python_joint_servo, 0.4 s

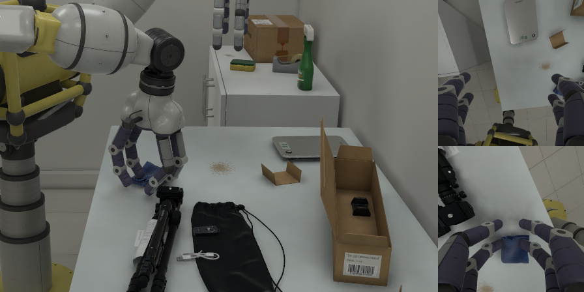R joints 133 37 -122 106 -54 81 59, 613 -270 36, -14 1 -99, -99 7 14, 40, tips 29 -33 235, 29 33 235, -29 33 235, -29 -33 235. L joints 146 24 -115 83 -44 98 -21, 648 188 324, 0 0 -100, 30 -95 0, 202, tips 29 117 235, 29 -117 235, -29 -117 235, -29 117 235. Torso joints 334. Camera 1399 -1693 724, -36 87 -35, 92 39 3
right.servo_j([2.321, 0.652, -2.134, 1.841, -0.951, 1.422, 1.026])
right.gripper.move(0.040)
right.move_thumb(0.029, -0.033, 0.235)
right.move_index(0.029, 0.033, 0.235)
right.move_middle(-0.029, 0.033, 0.235)
right.move_ring(-0.029, -0.033, 0.235)
left.servo_j([2.549, 0.421, -1.999, 1.445, -0.765, 1.703, -0.368])
left.gripper.move(0.202)
left.move_thumb(0.029, 0.117, 0.235)
left.move_index(0.029, -0.117, 0.235)
left.move_middle(-0.029, -0.117, 0.235)
left.move_ring(-0.029, 0.117, 0.235)
torso.move(0.334)

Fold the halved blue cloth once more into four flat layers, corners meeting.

right.servo_j([2.352, 0.663, -2.134, 1.888, -0.992, 1.393, 1.064])
right.gripper.move(0.039)
right.move_thumb(0.029, -0.032, 0.235)
right.move_index(0.029, 0.032, 0.235)
right.move_middle(-0.029, 0.034, 0.234)
